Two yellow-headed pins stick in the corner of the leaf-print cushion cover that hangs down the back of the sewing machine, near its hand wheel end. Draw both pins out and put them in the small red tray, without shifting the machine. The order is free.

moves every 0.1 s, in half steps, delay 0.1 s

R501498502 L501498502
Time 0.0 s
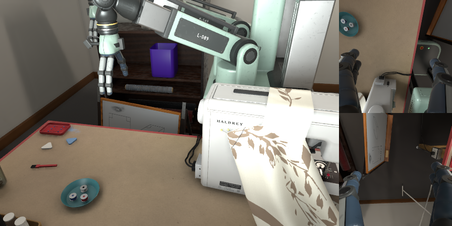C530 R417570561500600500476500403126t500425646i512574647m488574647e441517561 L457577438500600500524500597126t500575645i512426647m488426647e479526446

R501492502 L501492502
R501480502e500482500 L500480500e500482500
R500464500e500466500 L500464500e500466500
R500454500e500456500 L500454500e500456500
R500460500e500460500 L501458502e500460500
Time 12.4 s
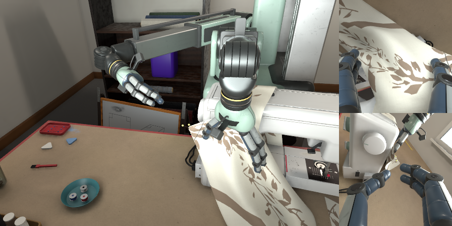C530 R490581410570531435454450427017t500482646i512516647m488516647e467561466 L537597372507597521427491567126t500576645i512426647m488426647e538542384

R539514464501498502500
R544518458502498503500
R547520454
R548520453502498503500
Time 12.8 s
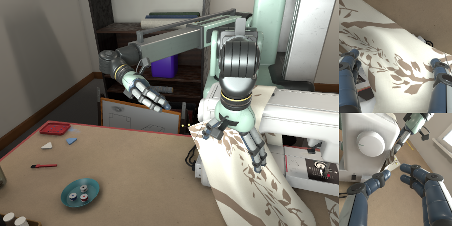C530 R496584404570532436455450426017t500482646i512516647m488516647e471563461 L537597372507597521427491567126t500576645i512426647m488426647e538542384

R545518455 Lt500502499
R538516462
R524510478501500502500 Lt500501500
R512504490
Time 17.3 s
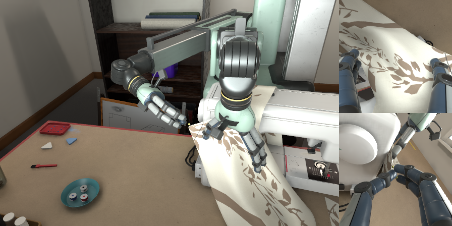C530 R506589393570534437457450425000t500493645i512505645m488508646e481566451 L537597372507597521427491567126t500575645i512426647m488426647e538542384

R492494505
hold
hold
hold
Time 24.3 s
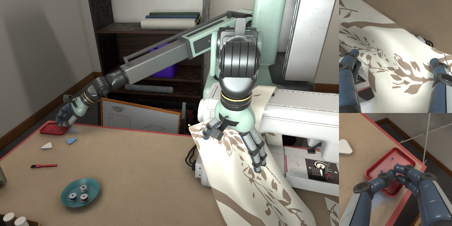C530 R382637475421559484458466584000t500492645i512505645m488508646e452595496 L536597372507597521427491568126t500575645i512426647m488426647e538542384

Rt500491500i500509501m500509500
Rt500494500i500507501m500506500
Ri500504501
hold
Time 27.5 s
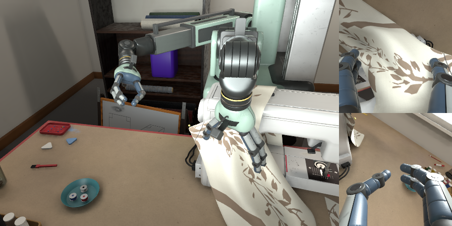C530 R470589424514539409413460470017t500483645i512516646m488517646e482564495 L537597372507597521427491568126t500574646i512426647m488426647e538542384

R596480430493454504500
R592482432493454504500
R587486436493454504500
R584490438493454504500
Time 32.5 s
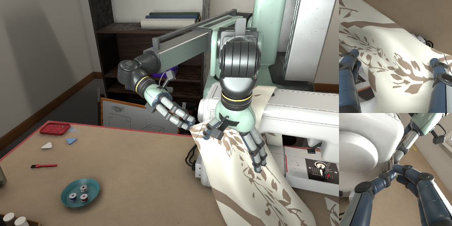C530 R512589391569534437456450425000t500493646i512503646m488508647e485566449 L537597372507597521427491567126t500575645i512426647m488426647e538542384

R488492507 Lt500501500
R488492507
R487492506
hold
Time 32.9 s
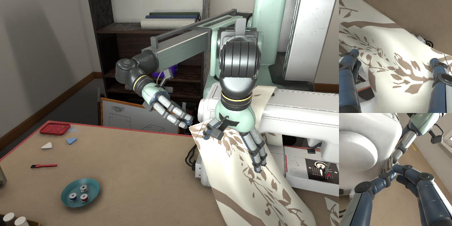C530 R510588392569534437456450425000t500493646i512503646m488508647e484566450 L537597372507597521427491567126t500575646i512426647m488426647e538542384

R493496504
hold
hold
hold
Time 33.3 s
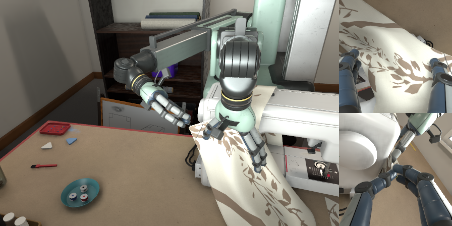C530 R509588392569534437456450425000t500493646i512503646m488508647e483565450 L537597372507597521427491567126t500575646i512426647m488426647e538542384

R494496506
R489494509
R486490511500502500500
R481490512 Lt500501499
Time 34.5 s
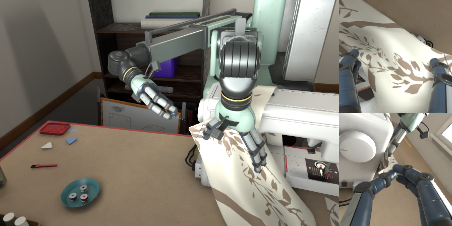C530 R499584398563534431449451429000t500494645i512503646m488508647e479562458 L537597372507597521427491567126t500575646i512426647m488426647e538542384

R423490558507546496500
R421496562507546496500
R416500565506546494500 Lt500501499
R412504567504546495500
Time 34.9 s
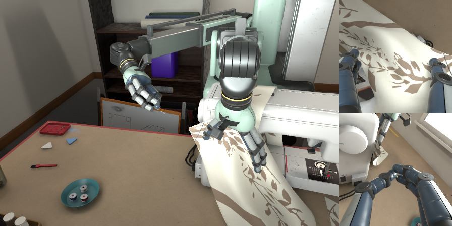C530 R489582405548535420434454440000t500494645i512503646m488508647e479560472 L537597372507597521427491567126t500574646i512426647m488426647e538542384

R407508570504548495500
R405512574507548496500 Lt500502499
R403516575507548496500
R402518576507548496500 Lt500502499
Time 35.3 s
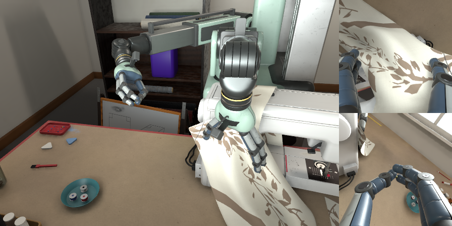C530 R473584416524537410418458460000t500494645i512503646m488508647e478561486 L537597372507597521427491567126t500574646i512426647m488426647e538542384

R400522577507548496500
R398524578507548496500
R396526580507548496500 Lt500502499
R396530580507548496500
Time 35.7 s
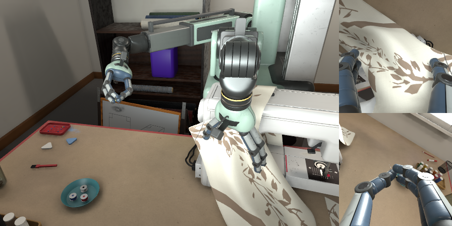C530 R456587428502540408409462482000t500494645i512503646m488508647e477562497 L537597372507597521427491567126t500574646i512426647m488426647e538542384

R395532581506548494500
R395534578506548494500
R395538578507550496500
R396540575507550496500
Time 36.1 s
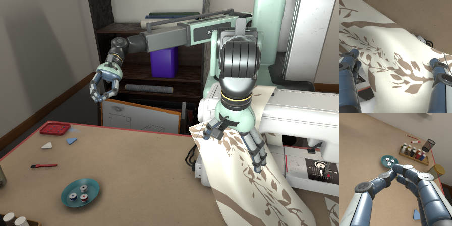C530 R439592441479544412406465504000t500494645i512503646m488508647e474565506 L537597372507597521427491567126t500575645i512426647m488426647e538542384

R398542574507548496500
R399544573507548496500 Lt500501500
R401546572507548496500
R402548569507548496500
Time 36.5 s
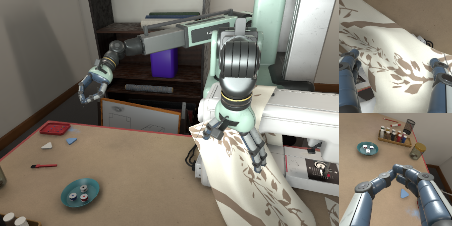C530 R422599452459548422410467528000t500494645i512503646m488508647e470569510 L537597372507597521427491567126t500575645i512426647m488426647e538542384

R404550565505548497500
R408552560505548497500
R410554557507548496500
R415554553507548496500
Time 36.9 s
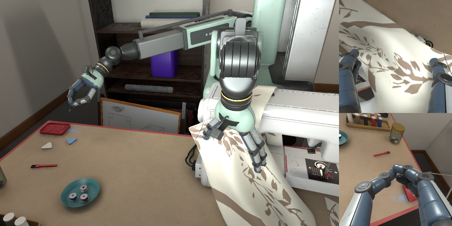C530 R406608463441551437419468549000t500494645i512503646m488508647e465574511 L537597372507597521427491567126t500574646i512426647m488426647e538542384

R419556548507548496500
R425558543507548496500
R430560535507548496500
R435560529505548497500
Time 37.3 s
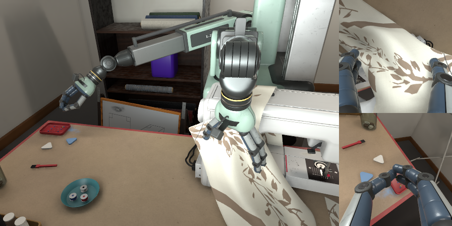C530 R393617471429555456433467567000t500494645i512503646m488508647e459580508 L537597372507597521427491567126t500574646i512426647m488426647e538542384

R442562525505546497500 Lt500502499
R451558517505544497500
R465540512503532498500
R481522507502520499500
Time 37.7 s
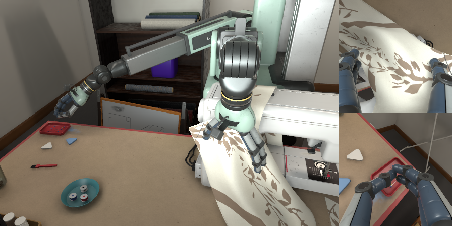C530 R383628475422558477451467580000t500494645i512503646m488508647e453587500 L537597372507597521427491567126t500574646i512426647m488426647e538542384

hold
hold
hold
hold
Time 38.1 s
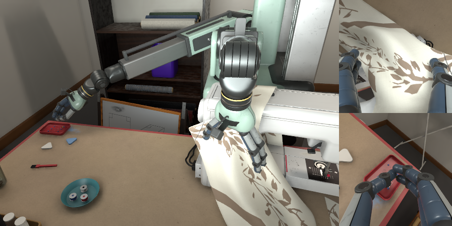C530 R381631476421559484458466584000t500494645i512503646m488508647e451590497 L537597372507597521427491567126t500574646i512426647m488426647e538542384

R499508503
R499518503
R498524501
R498524501
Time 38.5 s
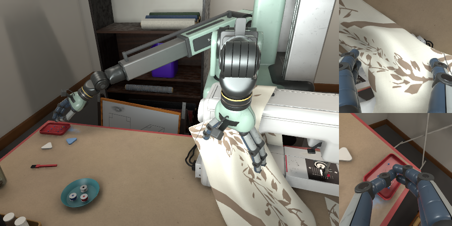C530 R381632476421559484458466584000t500494645i512503646m488508647e451591497 L537597372507597521427491567126t500574646i512426647m488426647e538542384

R498522501
R500518500
R501514502
R501510502
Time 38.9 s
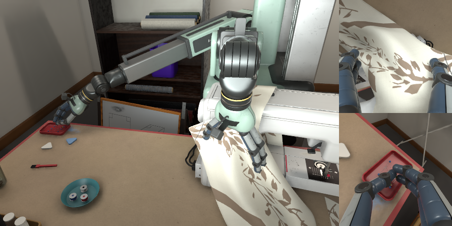C530 R381636476421559484458466584000t500494645i512503646m488508647e451594497 L537597372507597521427491567126t500574646i512426647m488426647e538542384

R499506503
hold
hold
hold
Rt500503498m500496498
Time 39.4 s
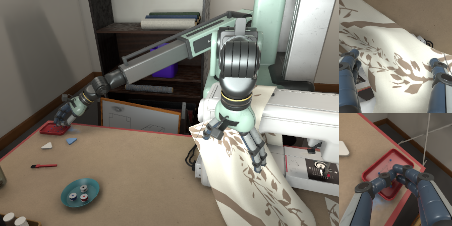C530 R381637476421559484458466584000t500494645i512503646m488508647e451595497 L537597372507597521427491567126t500574646i512426647m488426647e538542384

Rt500501500i500499500m500499500
Rt500499500i500501500m500501500
Rt500497500i500504500m500503500
Rt500495500i500506500m500505500
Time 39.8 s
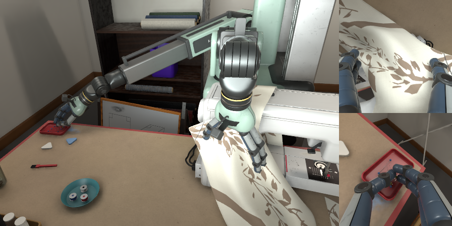C530 R381637476421559484458466584000t500493646i512503646m488509647e451595497 L537597372507597521427491567126t500574646i512426647m488426647e538542384

Rt500489499i500512500m500511499
Rt500491500m500507500
Rt500494500m500504500
Ri500504501
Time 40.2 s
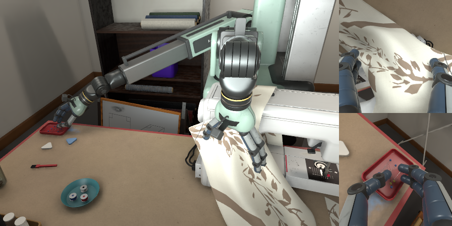C530 R381637476421559484458466584013t500484645i512513646m488517647e451595497 L537597372507597521427491567126t500574646i512426647m488426647e538542384

Rm500499500
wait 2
R506486501t500488500i500512500m500512500 L506496501
R512472504t500476500i500524500m500524500 L513496499
R518458505t500467500i500534500m500534500 L521498496
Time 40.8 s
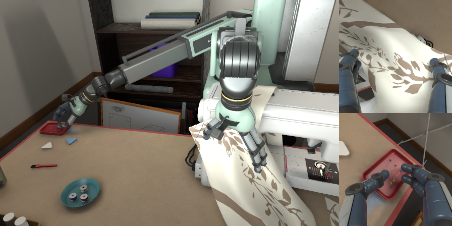C530 R381636476421559484458466584027t500477646i512521647m488521647e451595497 L537597372507597521427491567126t500575646i512426647m488426647e538542384

R524450508t500462500i500539500m500538500 L527498495
R530444510t500465500i500537499m500537499 L531498492
R534438509 L535498492t500499500
R540434510i500514498 L537498491
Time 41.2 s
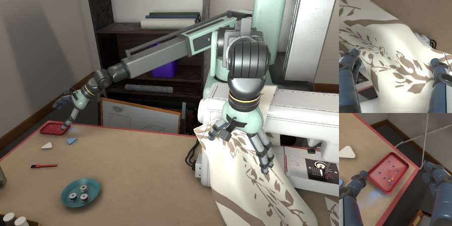C530 R385629477421559484458466584115t500433647i512566648m488566648e455589498 L541597371507597521427491567126t500576645i512426647m488426647e541542383

R544432513t500495499i500505499m500505499 L539498490
R547430515 L540498489
R553432516m500501500 L542496488
R556434517 L542496488t500499501
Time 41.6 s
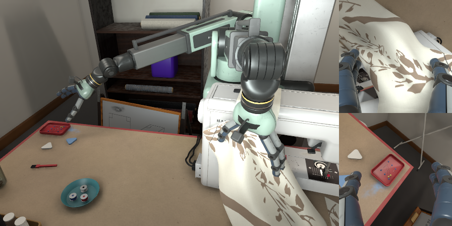C530 R392618479421559484458466584126t500425646i512574646m488574646e461580500 L547597369507597521427490567126t500575645i512426647m488426647e545542381

R558436518 L542496488
R558438518 L542498488
R558440518 L540498489t500499501
R558446518 L539498490
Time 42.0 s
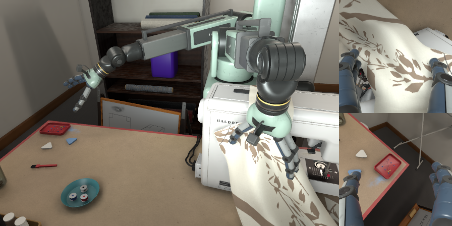C530 R400609481421559484458466584126t500425645i512574646m488574646e470571502 L552597367507597521427491568126t500574646i512426647m488426647e551542378

R557450519 L536498489t500499500
R554456518 L534498490
R550458516 L532498491t500500499
R546464516 L528496492
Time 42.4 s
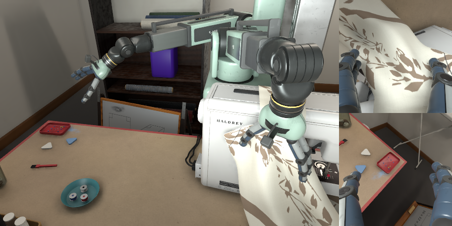C530 R410600484421559484458466584126t500425645i512574646m488574646e479564505 L559597364507597521427491568126t500573646i512426647m488426647e555542376

R539470513 L523496495t500501500
R527480509 L515496498
hold
hold
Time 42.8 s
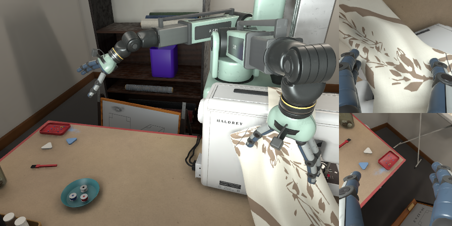C530 R416596485421559484458466584126t500425645i512574646m488574646e486560507 L562597363507597521427491568126t500574646i512426647m488426647e558542375

hold
R499498503
hold
hold
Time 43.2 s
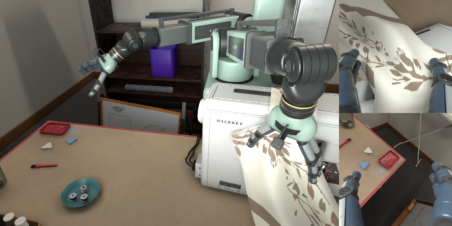C530 R416596485421559484458466584126t500425645i512574646m488574646e487560507 L563597363507597521427491568126t500574646i512426647m488426647e559542375

L494496487496502500500
L486494471492502503500t500501499
L477490453490502504500
L468482442489502505500t500501500
L459470436487500506500
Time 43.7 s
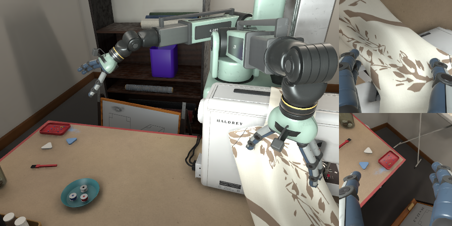C530 R416596485421559484458466584126t500425645i512574646m488574646e487560507 L561597359506598518427492568126t500575645i512426647m488426647e558541373

L452458436486500504500
L447446442486500504500
L442436449486502504500
L443428458487502506500
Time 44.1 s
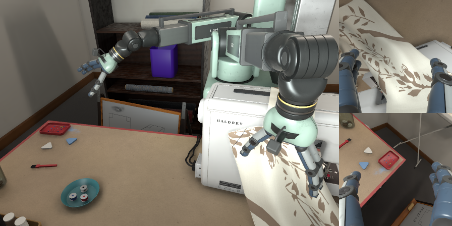C530 R416596485421559484458466584126t500425645i512574646m488574646e486560507 L554591349504599512428495569126t500576646i512426647m488426647e553536366

L443424465487502506500
L449424471487500506500
L453428478486500504500
L459436483486500504500
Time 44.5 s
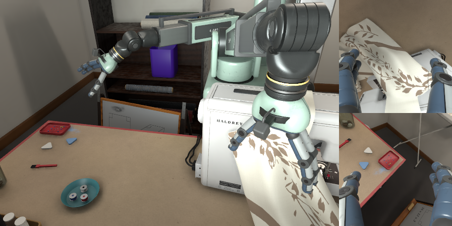C530 R416596485421559484458466584126t500425645i512574646m488574646e487560507 L545580342501600505428498570126t500575646i512426647m488426647e547526363

L466444488487502506500
L477462493
L489478498
L496490500498500501500
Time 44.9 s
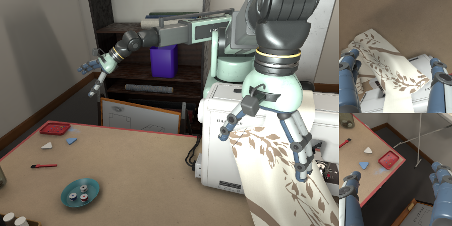C530 R416596485421559484458466584126t500425645i512574646m488574646e487560507 L539571339499600498429501570126t500575646i512426647m488426647e543519364

hold
hold
hold
hold
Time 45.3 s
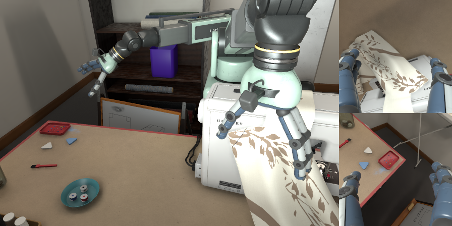C530 R416596485421559484458466584126t500425645i512574646m488574646e486560507 L539571339498600497429501570126t500575646i512426647m488426647e543518364

hold
hold
hold
hold
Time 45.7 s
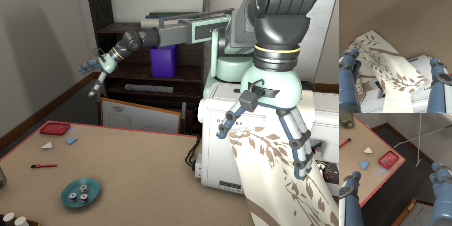C530 R416596485421559484458466584126t500425645i512574646m488574646e486560507 L539570339498600497429501570126t500575646i512426647m488426647e543518364

hold
hold
hold
hold
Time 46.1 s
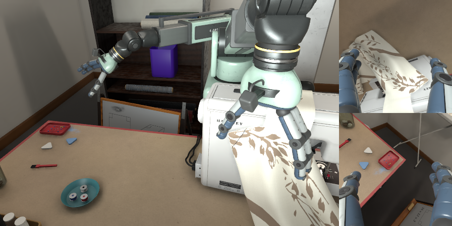C530 R416596485421559484458466584126t500425645i512574646m488574646e486560507 L539570339498600497429501570126t500575646i512426647m488426647e543518364

done
